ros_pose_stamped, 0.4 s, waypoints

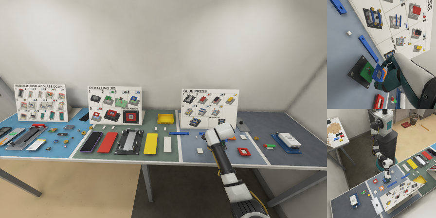R 506 -471 64, -8 -46 -88, 98 -20 1, 30, tips 15 15 125, 15 75 125, 6 45 63, -10 42 56, -22 41 51. Base. Camera 92 -19 657, 79 -14 -60, -17 -99 0
pose: {position: {x: 0.5065, y: -0.4714, z: 0.0639}, orientation: {x: 0.752, y: 0.613, z: -0.184, w: 0.158}}
gripper: {position: 0.0297}
thumb: {thumb_x: 0.0145, thumb_y: 0.0154, thumb_z: 0.1246}
index: {index_x: 0.0153, index_y: 0.0755, index_z: 0.1254}
middle: {middle_x: 0.0064, middle_y: 0.0447, middle_z: 0.0625}
ring: {ring_x: -0.0104, ring_y: 0.0417, ring_z: 0.0564}
little: {little_x: -0.0217, little_y: 0.0409, little_z: 0.0512}
base: {forward: 0.0000, left: 0.0000, turn_left: 0.000}

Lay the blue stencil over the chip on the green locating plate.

pose: {position: {x: 0.5057, y: -0.4579, z: 0.0529}, orientation: {x: 0.752, y: 0.613, z: -0.184, w: 0.157}}
gripper: {position: 0.0143}
thumb: {thumb_x: 0.0150, thumb_y: 0.0268, thumb_z: 0.1234}
index: {index_x: 0.0163, index_y: 0.0651, index_z: 0.1237}
middle: {middle_x: 0.0064, middle_y: 0.0448, middle_z: 0.0624}
ring: {ring_x: -0.0104, ring_y: 0.0436, ring_z: 0.0555}
little: {little_x: -0.0212, little_y: 0.0409, little_z: 0.0510}
base: {forward: -0.0001, left: 0.0000, turn_left: 0.001}
